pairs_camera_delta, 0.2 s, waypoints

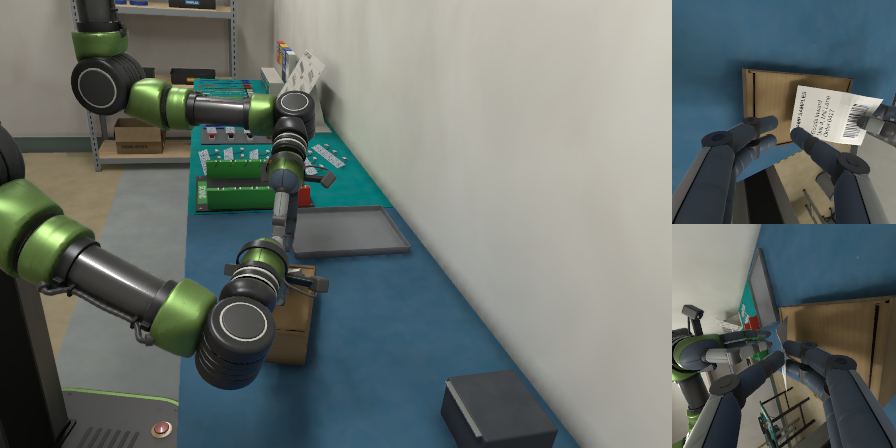R -86 70 767, 5 6 100, -11 99 -6, 0, tips 0 -7 145, 12 7 146, -12 5 146. L -95 31 873, -9 100 4, -1 4 -100, 14, tips 0 16 145, 12 -15 147, -12 -15 147. Base. Camera 543, 7 -89 -45

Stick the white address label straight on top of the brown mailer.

R: position x=-10 y=-7 z=+8 rotation rx=+0.2 ry=-3.3 rz=-1.4 thumb thumb_x=+0 thumb_y=+7 thumb_z=-3 index index_x=+0 index_y=-5 index_z=-2 middle middle_x=+0 middle_y=-6 middle_z=-3 | L: position x=+0 y=+0 z=+0 grip=+1 thumb thumb_x=+0 thumb_y=+1 thumb_z=+0 index index_x=+0 index_y=+0 index_z=+0 middle middle_x=+0 middle_y=+0 middle_z=+0 | base forward=+0 left=+0 turn_left=+0.0
